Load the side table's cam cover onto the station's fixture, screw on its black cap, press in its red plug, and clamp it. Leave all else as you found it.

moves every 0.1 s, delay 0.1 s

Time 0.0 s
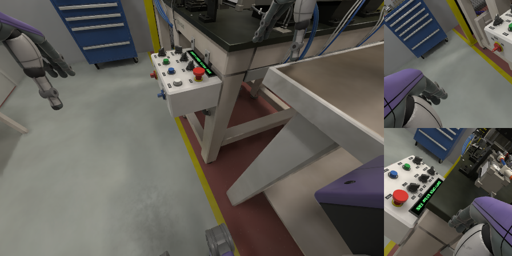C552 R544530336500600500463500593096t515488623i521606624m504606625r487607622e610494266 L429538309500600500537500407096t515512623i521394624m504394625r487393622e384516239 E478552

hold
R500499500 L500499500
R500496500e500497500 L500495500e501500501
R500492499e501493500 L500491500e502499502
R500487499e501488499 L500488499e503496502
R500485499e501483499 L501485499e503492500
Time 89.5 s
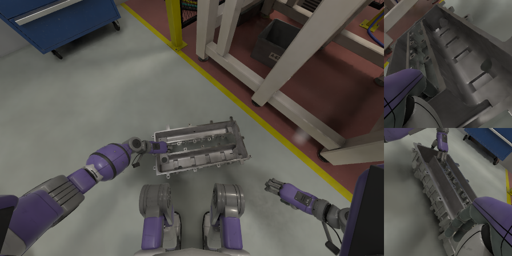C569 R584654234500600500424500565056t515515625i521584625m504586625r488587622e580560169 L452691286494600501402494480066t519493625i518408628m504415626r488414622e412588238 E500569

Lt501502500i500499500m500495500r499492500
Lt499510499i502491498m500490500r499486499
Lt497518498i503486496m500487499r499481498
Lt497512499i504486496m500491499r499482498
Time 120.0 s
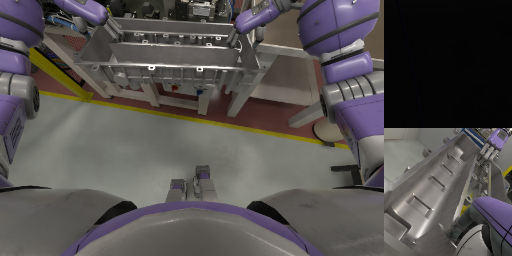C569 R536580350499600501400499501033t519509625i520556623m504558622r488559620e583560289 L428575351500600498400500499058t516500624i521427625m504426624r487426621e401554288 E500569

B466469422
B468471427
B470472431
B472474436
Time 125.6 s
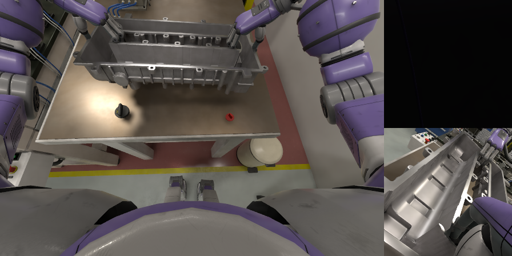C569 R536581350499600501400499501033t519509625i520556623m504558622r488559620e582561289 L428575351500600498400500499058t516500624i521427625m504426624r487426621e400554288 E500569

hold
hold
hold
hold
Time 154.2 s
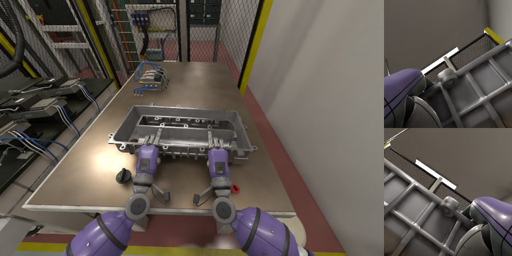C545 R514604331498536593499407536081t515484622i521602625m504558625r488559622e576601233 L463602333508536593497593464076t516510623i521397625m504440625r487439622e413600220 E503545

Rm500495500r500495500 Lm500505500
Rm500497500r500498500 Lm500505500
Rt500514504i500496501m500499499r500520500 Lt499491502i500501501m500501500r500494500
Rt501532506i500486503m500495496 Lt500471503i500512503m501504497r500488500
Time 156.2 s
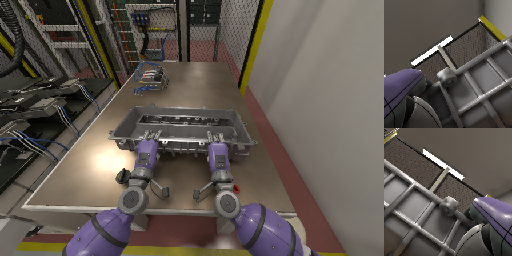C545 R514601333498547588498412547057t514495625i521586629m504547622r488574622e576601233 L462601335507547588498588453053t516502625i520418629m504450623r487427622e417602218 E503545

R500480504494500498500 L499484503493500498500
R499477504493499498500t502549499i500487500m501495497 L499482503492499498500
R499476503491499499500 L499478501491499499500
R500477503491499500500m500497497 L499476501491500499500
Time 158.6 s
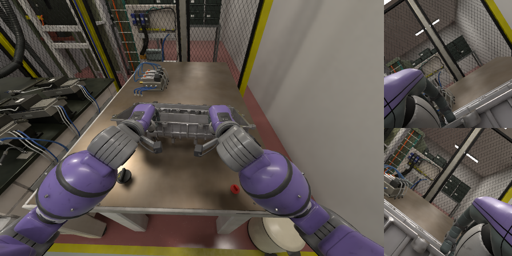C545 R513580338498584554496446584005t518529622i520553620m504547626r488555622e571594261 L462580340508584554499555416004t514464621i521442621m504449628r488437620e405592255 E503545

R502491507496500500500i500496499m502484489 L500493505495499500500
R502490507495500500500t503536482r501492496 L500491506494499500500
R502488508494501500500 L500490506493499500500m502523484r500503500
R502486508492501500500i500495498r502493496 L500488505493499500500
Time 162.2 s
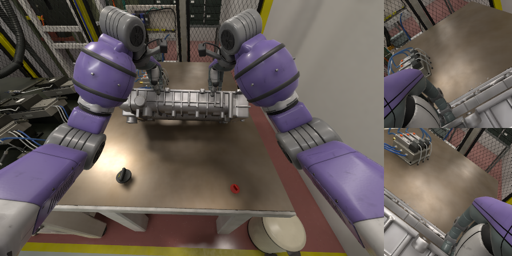C544 R515562364496600495494505600003t518532622i520553620m504546626r487548622e559556297 L464561364506600494501494400002t514464622i521444622m504451626r488443620e427562299 E503545

R500499516495501499500i500492496e496483505 L499503515495499501500t503471486i500505497m503527478
R500500514495501499500e497485503 L499505514496500501500
R500502512496501500500e498488503 L499505513497500501500
R500502511497501500500e499490502 L499506511497499501500
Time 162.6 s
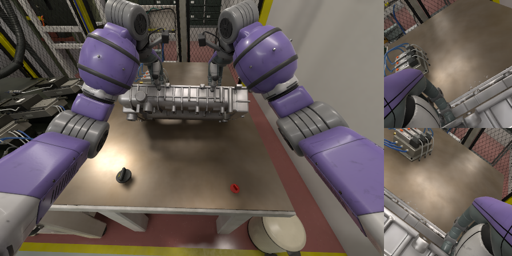C544 R515561369496599487494513599003t518532622i520553620m504546626r487548622e557549300 L464559369505599487501487401002t514465622i521444621m504451626r488444620e431556303 E503545

R501502509497501499500e500492500 L499506508
Re500495499 L499507506
hold
Lt503471487i500504499
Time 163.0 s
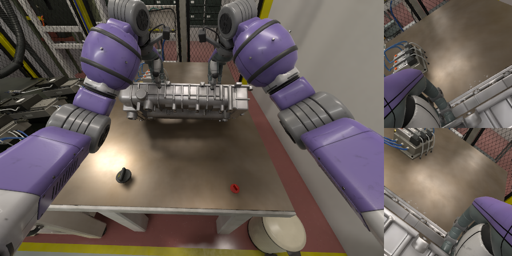C544 R515560371495599484494516599002t518532621i520553620m504546626r487548622e556545301 L464559371505599484501484401002t515465622i521444621m504451626r488444620e432553304 E503545

hold
L499508505
R500503507e500497500 L499507507499500500500
R500502509498501499500e498493500 L499506509498500500500
R500501512497501500500e496488501 L499506511497499501500
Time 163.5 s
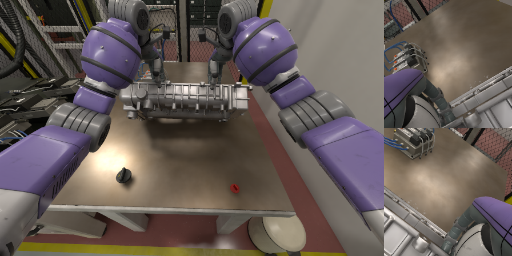C544 R515560371496599484494516599002t518532621i520553620m504546626r487548622e556544302 L464558372505598483500483401002t515465622i521444622m504451626r488444620e432552304 E503545

R500501514496500500500e492485502 L499505514497499501500
R501501516496501499500e488484502 L499505516497500501500
R500501516496501499500e484483503 L499505516496500501500
R500501516496501499500i500491496e484485502 L499506515496499501500
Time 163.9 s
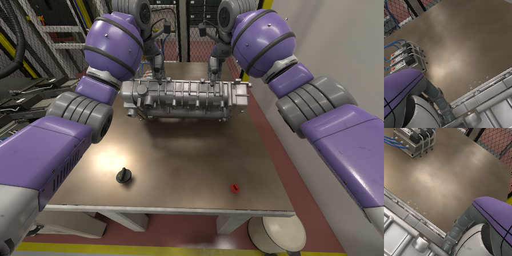C544 R515559376495598479494521598003t518532621i520553620m504546626r487548622e553538303 L464557376505598479501478402002t515465622i521444622m504451626r488444620e435547306 E503545

R500502514497501499500e485487501 L499506514
R500503511498501499500e488490499 L499507511498500501500e502493499
R500503509e493493499 L499508509e499495498
R500504506499501499500e497497499 Le498501498
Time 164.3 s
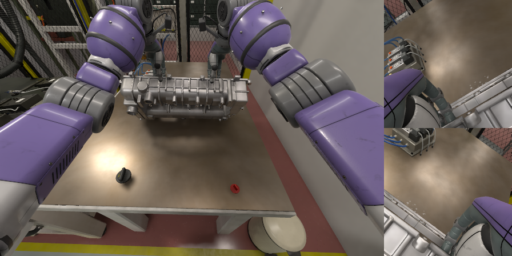C544 R515557379495597475494525597003t517532621i520554621m504547626r487549622e547531304 L464556379505596474501474403002t515465622i521444622m504451626r488444620e439540308 E503545

Re498501499
Rt504532485
hold
R500510504t502520492i500494497m501492495r501495498 L499513503t501482494i500503499m502517489r500502499
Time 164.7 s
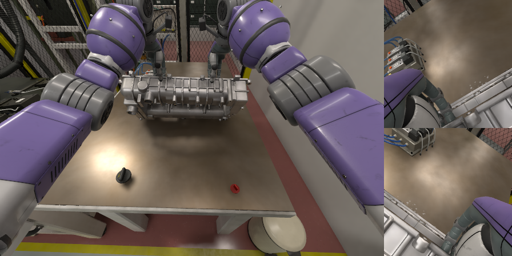C544 R515557379495596474494525597003t517532621i520554621m504547626r487549622e545530304 L464556379505596474501474403002t514465622i521444622m504451626r488444620e439538308 E503545

R500511504t500504499i500499499m500499499r500499500 L499514504t500497499i500501500m500503498r500501500
R500512505t500499500i500501500m500501500r500501500 L498515505t500501500i500499500m500499500r500499500e495505498
R499512507i500502501m500502500r500502500 L497515507i500498500m500498500r500498500e493503499
R499511507500500499500t501503499i500503501m500503500r500503500 L497514507t500497499i500497500m500496500r500496500e494504499
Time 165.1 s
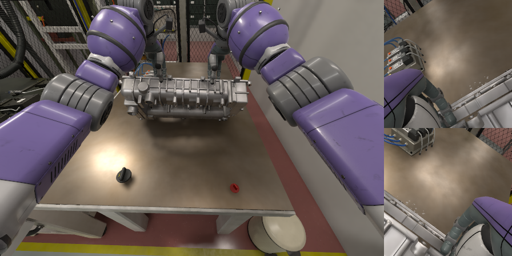C544 R515559380495597475495525597011t516524623i520554620m504547625r487549622e545530304 L465557380505597475501475403010t515473623i521444622m504452625r488444620e438539308 E503545

R499509506t502506498i500503500m500503500r500504500 L497512506t499494498i500497500m500496500r500496500e497506499
R500508506t502506499i500511502m500511500r501509500 L498510507501499500500t498495499i500490502m500490500r500492501e498506499
R500507506501500500500t501508500i501512503m500514500r500513500 L498509508502500500500t498494500i500489503m500486500e498505499
R500506505t501510501i501510504m500515500r501509499 Lt498492501m500487500r500495501
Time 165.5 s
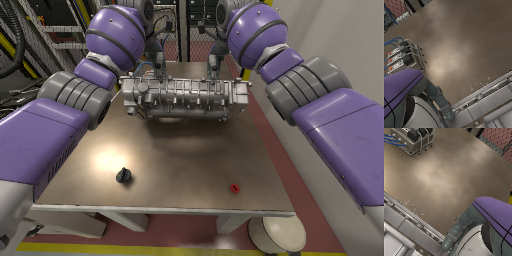C544 R515559381495597476494524597027t515516623i519562622m504555625r487556622e544530304 L465557381505597476501475403027t516482624i521436623m504443626r488437620e437538308 E503545

R500506505t501513501i501504502m500510500r500509499 L497509505501500501500t498489500r500497501
R500506505500501499500t501516500i501500501 L497508505t497485499i500500501
Rt502518499 Lt497483499i500502501
Rt502518498 Lt496482498
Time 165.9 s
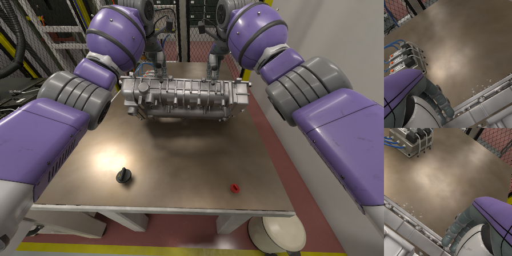C544 R515559382495597478495522597037t514516625i521568625m504567625r487567621e545530304 L465557382505597477501477403036t517483625i521431625m504433626r488433621e438537308 E503545

R500508503t503519497 Lt496482498
Rt503519497 Lt496482497
Rt503518496 Lt496482497
Rt503518496 L497512505t496483496
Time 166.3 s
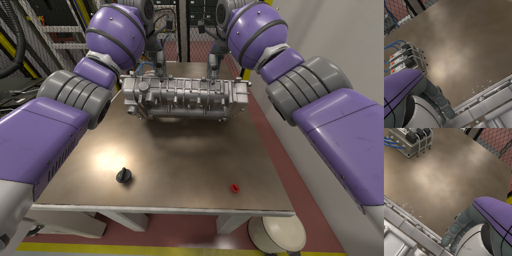C544 R515558381496597478495522597032t514521625i521567625m504568625r487567621e545530304 L465556382505597477501477403031t517479625i521433626m504433626r488433621e438537308 E503545

R499509505500500500500 Lt495483496
R499508506501500500500t503516497 L497512507501500500500
R500508508502500500500t504515497 L497511509503500500500t496485496
R500508510503500499500 L497510510504500501500
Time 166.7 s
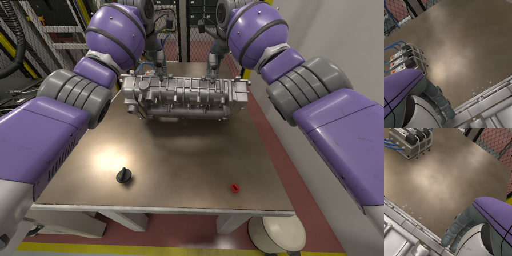C544 R515558382495598479495521598028t514524624i521567625m504568625r487567621e545530304 L465556383505597478501478402028t515475625i521433626m504433626r488433621e438537308 E503545

R500507511503500499500t504514497 L497510511504500501500
R500506512504500500500 L496509513505500500500
R500506514506500500500t503513497 L496509514506500500500
R500506514506501499500t503511498 L496509514507499501500t497489497
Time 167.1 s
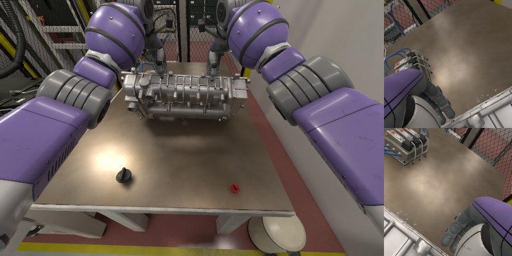C544 R515556385495599485494515599026t515526624i521567625m504568625r487567621e545530304 L465554386505599485501485401025t515472624i521433626m504433626r488433621e438537308 E503545

R500507513506501499500t503510498 L497509514506500501500
R499507513506500500500t503507499 L497509514506500500500t497493499
R500507512505500500500t503504499 L497509513506500500500t497496500
R500508511504500500500t503502500 L497509511505500500500t498499500
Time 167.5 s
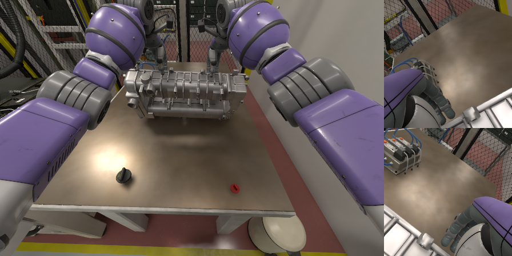C544 R515554390496600495495505600021t516532623i521567625m504568625r487567621e546530304 L465553390505600494501494400019t514466622i521433626m504433626r488433621e437537308 E503545

R500509509504500500500t502499500 L498509510504500500500t498502501
R501509507503500499500t501498501 L499508508503500500500t499504501
R501510506t501497501 L499508506502500500500t499505501
R501510504500500500500t500497501 L499509504t500505501
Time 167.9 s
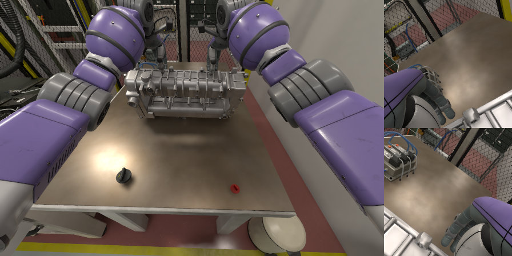C544 R515553392496600501495499600024t517529624i521567625m504568625r487567621e546531303 L465552393506600500501500400022t513469623i521433626m504433626r488433621e437538307 E503545

Rt499498500 Lt500504501
Rt499499500 L499510503500500501500t501503501
R501511502
Rt499502500
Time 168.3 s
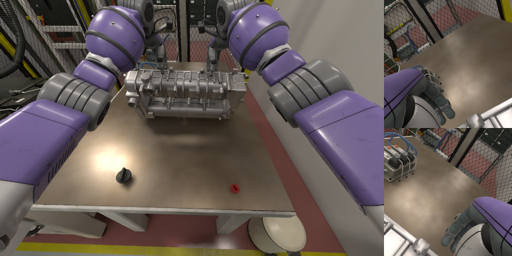C544 R515554393496600501495499600031t516522625i521567625m504568625r487567621e546531303 L465552394505600501501501400029t514477625i521433626m504433626r488433621e437538308 E503545

Lt501498500
Rt499505500
R501510503 Lt500496499
R501509505501500499500t499507499 L499511505501500500500t500495499
R500509506502500499500 L498510507502500500500t500494499
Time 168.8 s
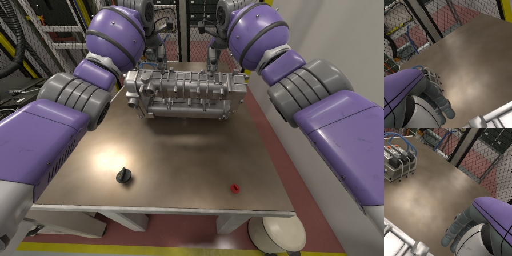C544 R515554393496600501495498600033t516519625i521567625m504568625r487567621e546531304 L465552394505600501501501400032t515479625i521433626m504433626r488433621e437538308 E503545

R500509508502500500500t499508499 L498510508503500500500t501493499
R501509509503500500500t499507499 L498510509504500500500t501493500
R501510510504500499500t499507499 L498510510505500500500t501494500
R502510511505501499500t498506499 L499510511505500500500
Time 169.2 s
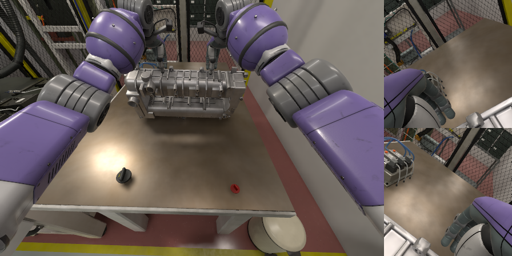C544 R515553395496600507494493600029t516524624i521567625m504568625r487567621e546531304 L464552397506600507501507400027t514475624i521433626m504433626r488433621e437539307 E503545

R502511512505501499500 L499510512505500500500t502497500
R502511513505500500500t497504499 L499511513505500500500
R501512513504500500500t498505499 L499512513505499500500t503494499
R502513513504500499500 L499514513504499501500
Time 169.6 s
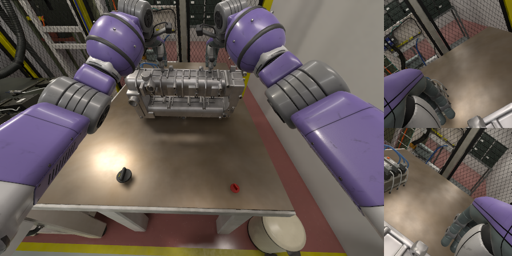C544 R514552399496599514495486599032t515520625i521567625m504568625r487567621e545532304 L464551401506599514501514401032t514480625i521433626m504433626r488433621e436540308 E503545

R502514512503500499500t499510499 L498515513503500501500t503489498
R502514512503500499500t499513499 L498516512503500500500t503486498
R502515512t499515499 L499516512503500500500t503483498
R502516511501501499500t499517498 L499517511t503482498
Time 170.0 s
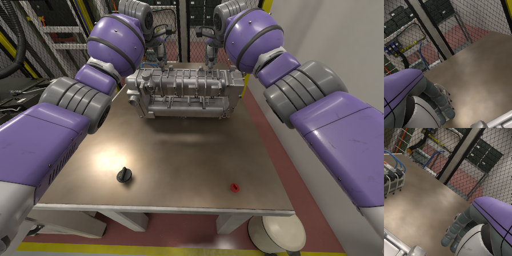C544 R514551402496598519494481598037t514515625i521567625m504568625r487567621e545532305 L464550403506598519501518402036t515484625i521433626m504433626r488433621e437540308 E503545

Rt500518498 Lt503481497
Rt500518498 Lt503481497
Rt501516498 Lt503482497
hold
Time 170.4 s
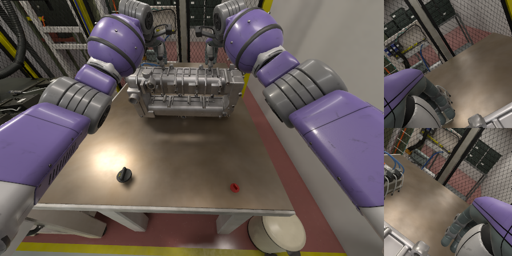C544 R514550402497598520495480598028t513524625i521567625m504568625r487567621e544531305 L464550403506598519501519402027t515475624i521433626m504433626r488433621e437540308 E503545

Rt502509498 Lt502489498
Rt502505499 Lt501493499
Rt503502499 Lt501498500
Rt503499500 Lt500501501
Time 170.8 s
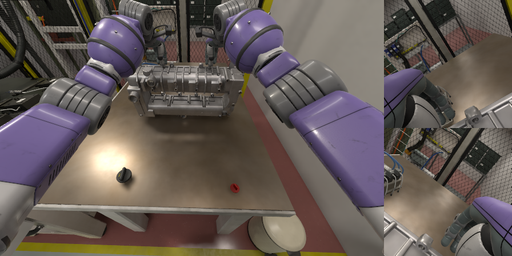C544 R514551403497598520495480598020t513532623i521567625m504568625r487567621e544532304 L464550404506598520501520402017t517465622i521433626m504433626r488433621e436541308 E503545

R501516504t503497501 L499516505t500504502
R501515502t503497501e509508499 L498516503t500505502
R501514501t502497501 L498515502t500504502
R501513501 L498515501t500501501
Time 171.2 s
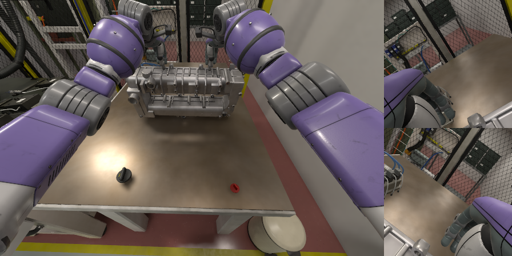C544 R514551402497598520495480598029t515524624i521567625m504568625r487567621e546532304 L464550403506598520501520402027t516474624i521433626m504433626r488433621e436541308 E503545

R501512502t501504500 L499514502
R501511502 L499513503t500494499
R501507502t501509499 L499513504
R500500501t501510499 Lt499491499
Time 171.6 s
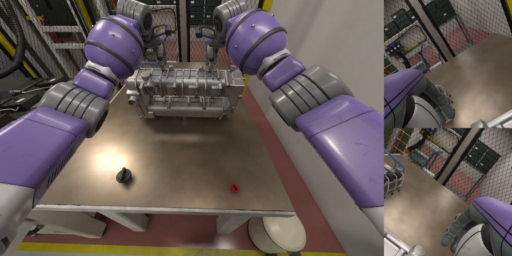C544 R514551400497598520495480598034t516518625i521567625m504568625r487567621e548533304 L464550401506598520501520402033t516480625i521433626m504433626r488433621e435542307 E503545

R500491497500500501500t501510499 Lt499490499
R502483493501501502500t500506500 Lt499489498
R510477486504503504500t499500500
R520475479507506508500i500501500r500501500 Lt499487498
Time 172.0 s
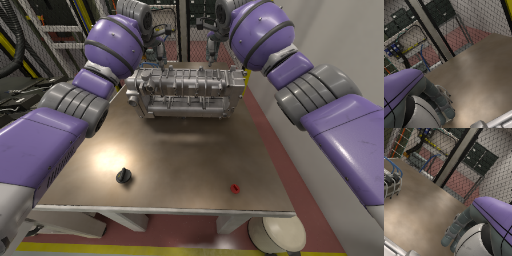C544 R515544397495597522496478597024t516528624i521567625m504568625r487567621e551533303 L464550401506598520501520402033t515481625i521433626m504433626r488433621e435542307 E503545

R529480473509508511500t499492500i500506500m500506500r500507500 Lt499487498
R535486470509508512500t499487500i500512500m500512500r500512500 Lt499486498
R539494467509508513500t499484500i500515500m500516500r500514500 L498512504
R541502465508509514500m500511500r500511500e550531470 Lt500485498
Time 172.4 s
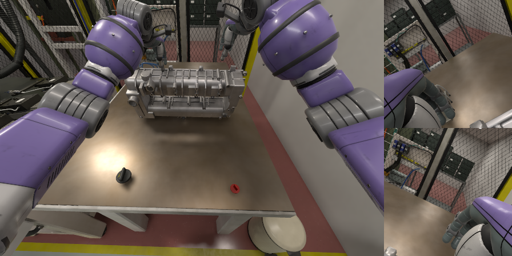C544 R526534385484591537511464593043t515518624i521576625m504576625r487577622e568541299 L464550401506598520501519402032t515480625i521433626m504433626r488433621e434543307 E503545

R541512466507509514500 Lt500484497
R541519468507509514500
R539526470507510513500 Lt500484497
R537530473507511513500 Lt500484497
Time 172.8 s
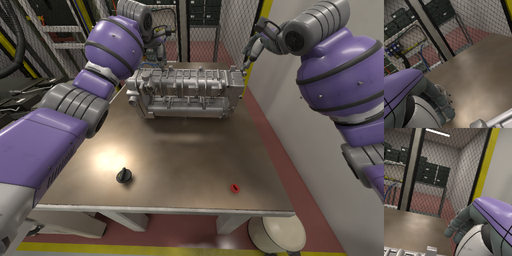C544 R543537370472581552532457584060t515509624i521584625m504584625r487585622e588555285 L464551401506598519501519402031t515479625i521433626m504433626r488433621e434543307 E503545

R533534477506511514500 Lt500483497
R529537480506511514500
R523537484506511513500
R519537487506512512500e504528461 Lt500482497
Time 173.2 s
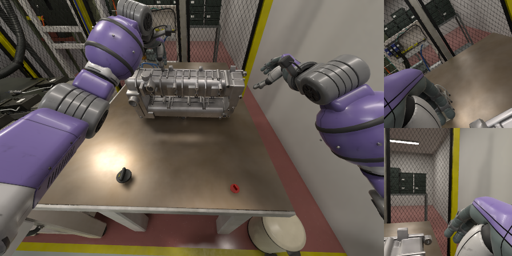C544 R556549360467568565553456573060t515509624i521584625m504584625r487585622e598569265 L464551401506598519501519402030t515478625i521433626m504433626r488433621e434543307 E503545

R514536492506513512500e495529468 Lt500482496
R509534496506512512500
R504533500507513513500 Lt500482496
R500530502507513512500
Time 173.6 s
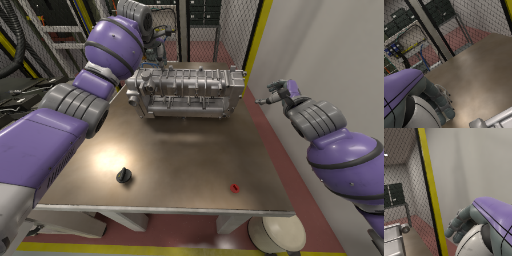C544 R562562356468555577572461558060t515509624i521584625m504584625r487585622e597581251 L464551401506598519501519402029t515476625i521433626m504433626r488433621e434543307 E503545

R496528505506513512500
R493526507506513512500e460529497
R490523510506514512500e457525501
R487521512506514512500e453522504 Lt500487497
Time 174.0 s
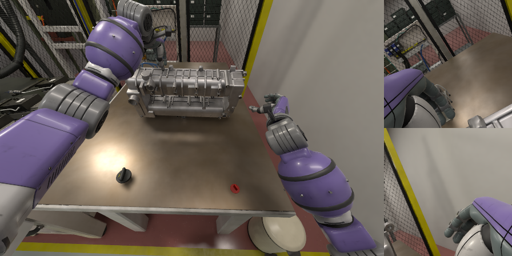C544 R561572357475542587587471539060t515509624i521584625m504584625r487585622e582595247 L464551401506598520501520402025t515473624i521433626m504433626r488433621e434543307 E503545

R484518514507513511500e451518508
R481517516507513512500e449514511 Lt500490498
R479514518506513511500e454507516
R477512519506513511500e463500520 Lt500492498
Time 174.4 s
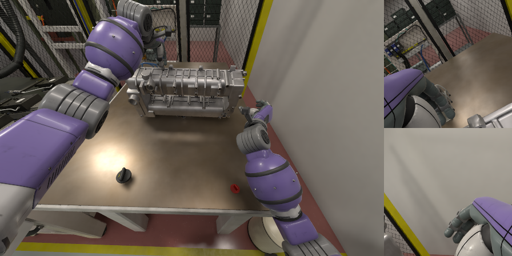C544 R554578363486529595597484519060t515509624i521584625m504584625r487585622e562603250 L464551401506598520501520402024t515471624i521433626m504433626r488433621e434543307 E503545

R478510518506512510500e473495522 Lt500492498
R480507516505510509500e481492523 Lt500493499
R484505514503508507500e485492519 Lt500494499
R488504511502506505500
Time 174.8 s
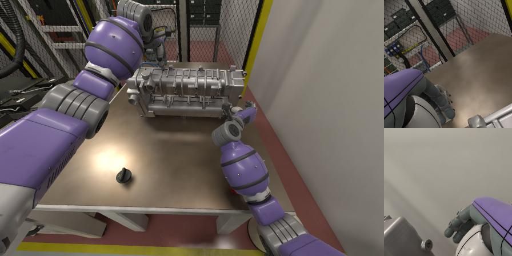C544 R546581370499520598600497502060t515509624i521584625m504584625r487585622e550601258 L464551401506598520501520402025t515472624i521433626m504433626r488433621e434543306 E503545

R492503508501504503500 Lt499495499
hold
Lt499496499
hold
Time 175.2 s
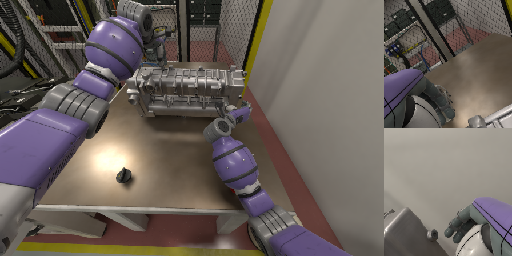C544 R543582372503518598600501497060t515509624i521584625m504584625r487585622e545599263 L464551401506598520501520402025t515473624i521433626m504433626r488433621e434543306 E503545

Lt499497500
hold
Lt499498500
R499502502
R499502503 Lt499498500
Lt499499500
hold
